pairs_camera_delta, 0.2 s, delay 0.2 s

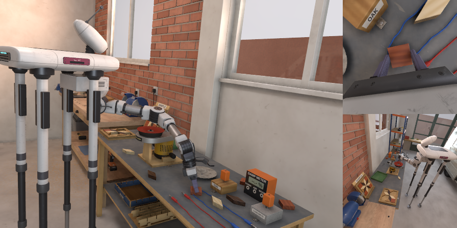R 128 378 1348, 26 95 16, -4 18 -98, 56. Base. Camera 646, 9 -98 -19

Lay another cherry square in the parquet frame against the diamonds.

position x=+2 y=-27 z=-1 grip=-11 | base forward=+0 left=+0 turn_left=+0.0
